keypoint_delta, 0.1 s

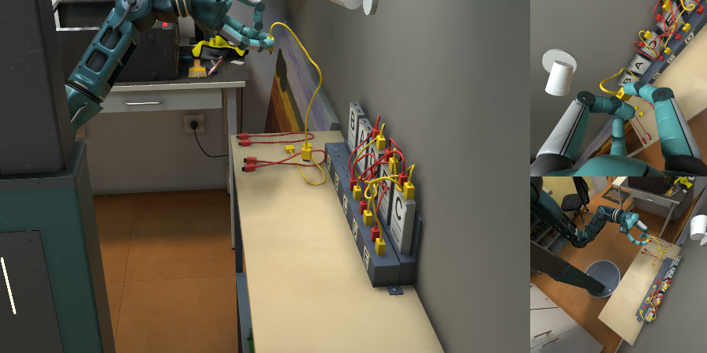R 5 351 1190, 86 50 8, -50 87 -5, 17, tips 0 15 120, 15 9 151, -15 9 152. Base. Camera 688, 0 48 88, 100 0 0

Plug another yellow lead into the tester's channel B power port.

R500500500493512499507487501t500500500i479487487m521488487 B500500500
